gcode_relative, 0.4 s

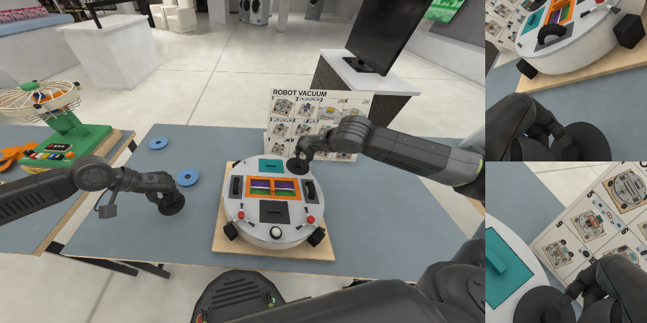R 439 -310 944, -1 2 -100, 100 2 -1, 11, tips 16 29 124, 17 66 125, 6 45 63, -10 44 56, -22 42 51. L 391 164 893, 0 0 -100, -27 96 0, 9, tips 15 -30 124, 15 -65 126, 6 -45 64, -10 -42 57, -22 -41 52. Base. Head -11 46. Camera 91 -16 1381, 65 -14 -75, -20 -98 1

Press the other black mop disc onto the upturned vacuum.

T1 G91 G1 X-27.1 Y-62.3 Z32.8 A-1.0 B-0.3 C6.4 S48.3
T1 M100 (thumb) -1.0 -23.9 0.2
T1 M100 (index) -1.6 24.2 0.1
T1 M100 (middle) 0.0 -1.1 9.7
T1 M100 (ring) 0.2 -3.4 8.6
T1 M100 (little) 1.4 -3.2 5.2
T2 G91 G1 X32.5 Y-86.7 Z36.7 A0.0 B0.0 C0.0 S0.0
